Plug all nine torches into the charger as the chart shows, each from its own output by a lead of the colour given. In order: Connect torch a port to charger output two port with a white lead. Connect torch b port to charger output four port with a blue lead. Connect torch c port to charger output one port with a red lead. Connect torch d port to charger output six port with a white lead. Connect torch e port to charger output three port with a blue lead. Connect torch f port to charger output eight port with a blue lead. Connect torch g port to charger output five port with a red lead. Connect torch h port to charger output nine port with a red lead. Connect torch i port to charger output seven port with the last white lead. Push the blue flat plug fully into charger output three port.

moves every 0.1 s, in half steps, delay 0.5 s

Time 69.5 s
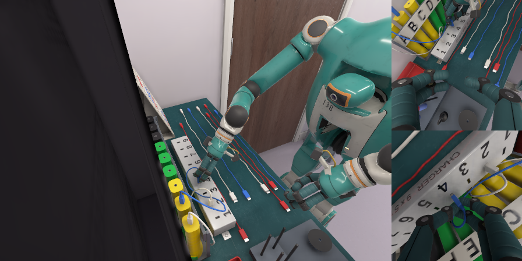C540 R497638356446575462496452412000t500497643i512513647m488501644e555610446 L558618323440577521561527575024t500521629i512480631m488480631e653608287

R498526503
R499526502501500498500
R499522502
R499504502
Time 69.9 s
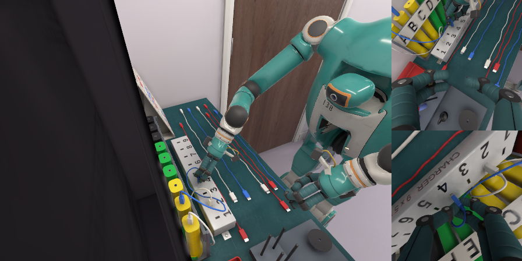C540 R497639356449575459495449414000t500498643i512513647m488500643e555610447 L558618323440577521561527575024t500521629i512480631m488480631e653608287

R499496502
R499496502
hold
Rt500518489i500478490m500488494
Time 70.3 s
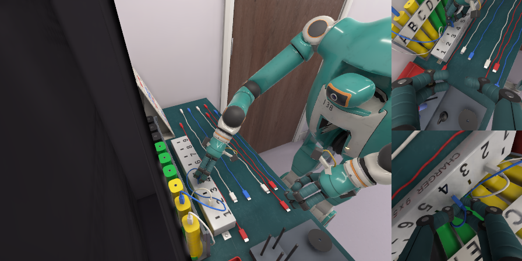C540 R497640356449575458495448415000t500499642i512514647m488501643e556611448 L558618323440577521561527575024t500521629i512480631m488480631e653608287

Rt500513493i500482493m500492496
R500498500t500509496i500486495m500496498
hold
hold
